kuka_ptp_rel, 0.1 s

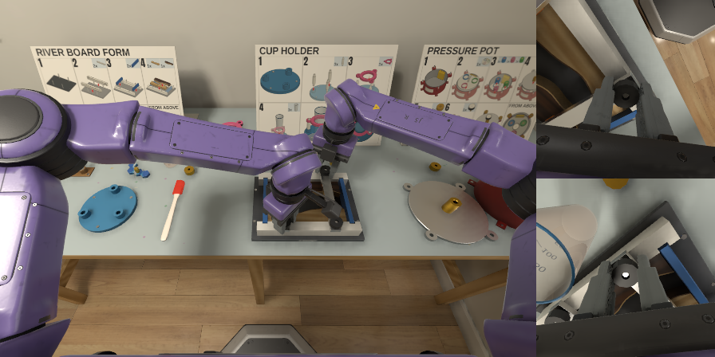R joints 99 39 82 92 64 106 48, 538 -160 66, 0 0 -100, -49 -87 0, 29. L joints 113 13 74 107 84 88 -71, 378 -39 67, -1 0 -100, -73 68 0, 29. Torso joints 687. Base. Head 0 52. Camera 125 0 547, 62 0 -78, 0 -100 0

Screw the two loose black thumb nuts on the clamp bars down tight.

R: PTP_REL {A1 -0.18, A2 0.33, A3 0.24, A4 0.19, A5 0.19, A6 -0.35, A7 0.06}
R: GRIP(43.6)
L: PTP_REL {A1 0.00, A2 0.01, A3 0.00, A4 0.01, A5 0.00, A6 0.01, A7 -0.35}
L: GRIP(43.6)
